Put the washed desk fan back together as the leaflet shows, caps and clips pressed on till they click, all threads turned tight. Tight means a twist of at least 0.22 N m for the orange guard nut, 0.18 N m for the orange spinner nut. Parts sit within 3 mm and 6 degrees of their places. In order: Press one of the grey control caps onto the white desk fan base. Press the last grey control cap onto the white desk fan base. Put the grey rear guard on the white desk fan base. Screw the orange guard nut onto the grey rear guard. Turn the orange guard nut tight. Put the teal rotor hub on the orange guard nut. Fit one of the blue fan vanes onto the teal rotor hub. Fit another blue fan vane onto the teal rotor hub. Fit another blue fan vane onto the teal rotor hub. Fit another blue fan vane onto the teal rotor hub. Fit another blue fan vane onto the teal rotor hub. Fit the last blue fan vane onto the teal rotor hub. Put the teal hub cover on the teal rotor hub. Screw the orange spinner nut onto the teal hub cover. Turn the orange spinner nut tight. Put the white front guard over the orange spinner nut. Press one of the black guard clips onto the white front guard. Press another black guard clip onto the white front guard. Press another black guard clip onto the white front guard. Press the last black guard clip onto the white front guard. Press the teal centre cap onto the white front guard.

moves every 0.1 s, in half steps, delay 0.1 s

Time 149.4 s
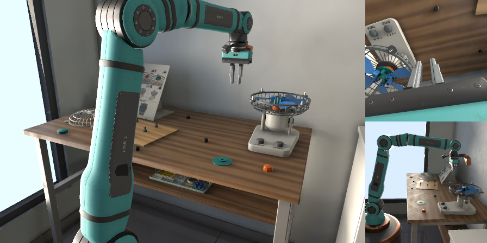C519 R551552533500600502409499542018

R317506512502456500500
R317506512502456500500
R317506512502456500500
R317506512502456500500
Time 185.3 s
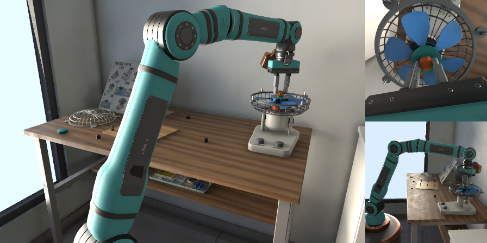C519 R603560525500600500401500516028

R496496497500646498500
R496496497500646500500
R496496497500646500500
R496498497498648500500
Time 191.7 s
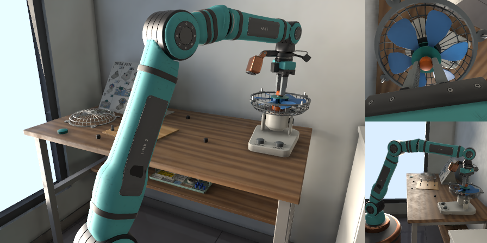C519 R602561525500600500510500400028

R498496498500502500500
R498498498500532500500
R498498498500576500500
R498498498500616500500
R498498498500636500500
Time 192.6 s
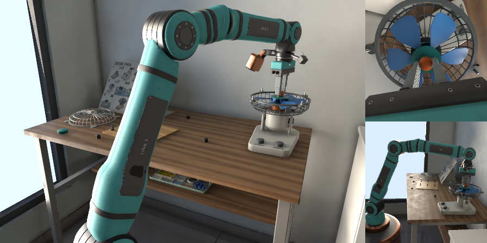C519 R602561525500600500416500446028

R496498497500646500500
R496498497500648500500
R496498497500648500500
R496498497500648500500
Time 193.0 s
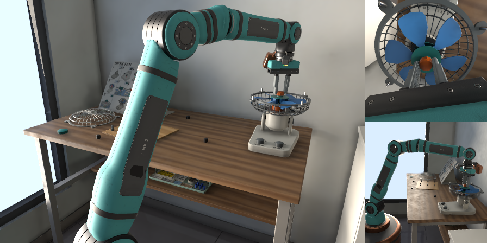C519 R603561525500600500403500523028

R496498497500646500500
R496498497500646500500
R496498497500648500500
R496498497500648500500
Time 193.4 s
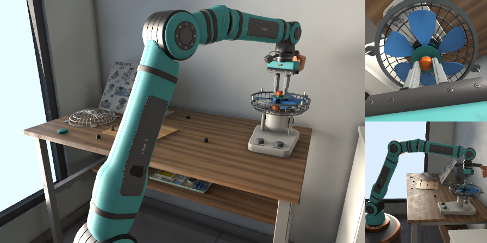C519 R603561525500600500458500591028

R496498497500648500500
R496498497500646500500
R496498497500646500500
R496498499500646500500
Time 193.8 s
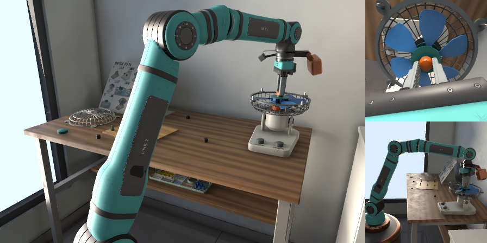C519 R603561525500600500527500596028

R496498499500648500500
R496498499500648500500
R496498499500648500500
R496498499500648500500
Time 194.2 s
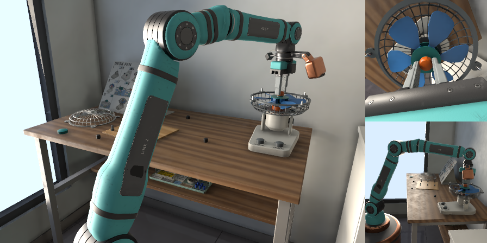C519 R603561525500600500588500547028

R496498499500646500500
R496498499500646500500
R496498499500646500500
R496498499500628500500
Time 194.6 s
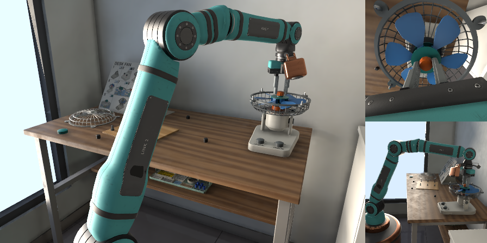C519 R602561525500600500595500469028

R496498499500586500500
hold
hold
hold
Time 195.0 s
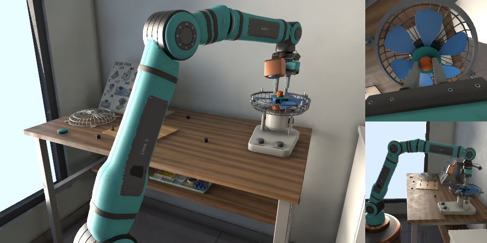C519 R602561525500600500577500437028

hold
hold
R498498500500498498510
hold
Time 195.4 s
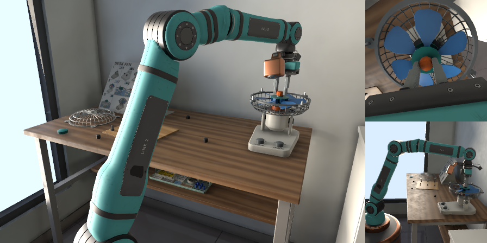C519 R602561525499600500577501436038

R498496498
R498496498500500500500
R498496498500480500500
R498496498500438500500
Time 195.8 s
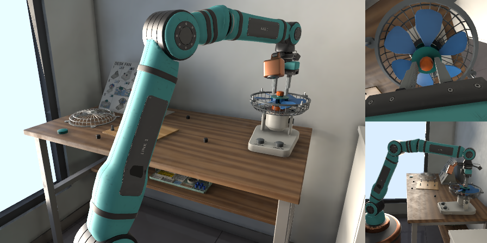C519 R602561525500600500578500438038

R498496498500396500500
R498496498500368500500
R496496497500358500500
R496498497500354500500
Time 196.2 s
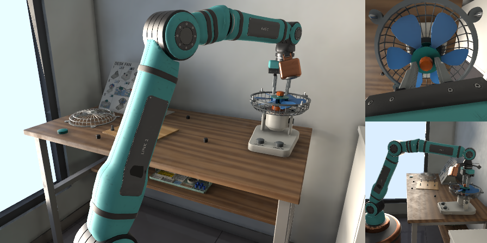C519 R602561525499600500600501495038

R496498497500354498500
R498498500500354498500
R498496500500354498500
R498496500500352500500
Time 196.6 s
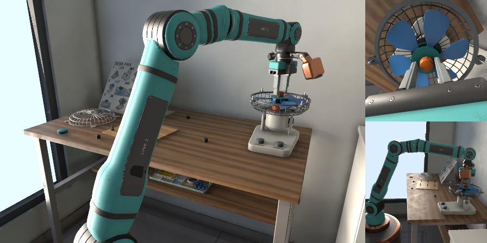C519 R602561525500600500573500568038

R498496498500352500500
R498496498500352500500
R498496498502354500500
R496496497502354500500
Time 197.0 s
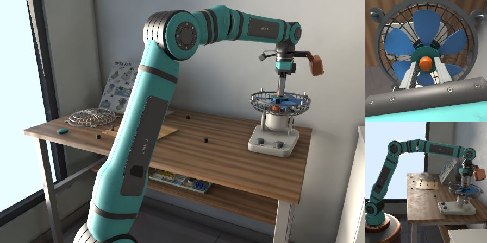C519 R602561525500600499501501600038

R496496497502354500500
R498498498500352500500
R498498498500352500500
R498498498500352500500
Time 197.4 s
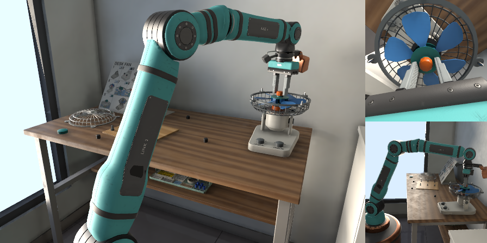C519 R602561525500600499422501563038

R498496498502354500500
R498496498502354500500
R498496498502354500500
R498496500500352500500
